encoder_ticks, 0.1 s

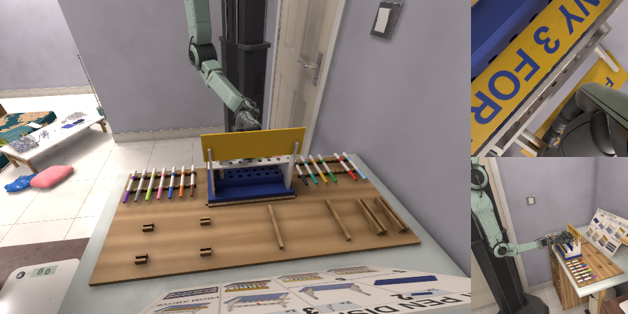R joints -92 -4 79 -122 -48 31, 255 502 164, 95 24 18, -26 96 10, 0, tips 19 42 149, 21 69 150, 8 53 77, -13 50 69. Torso joints 788. Base. Camera 453 913 489, -39 -68 -62, -86 51 -1
996,1998,2951,666,1501,2400,0,19,42,149,21,69,150,8,53,77,-13,50,69,788,0,0,2048

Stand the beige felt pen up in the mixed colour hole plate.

995,1999,2950,667,1501,2399,0,19,42,148,22,70,150,8,53,77,-13,51,69,788,0,0,2048
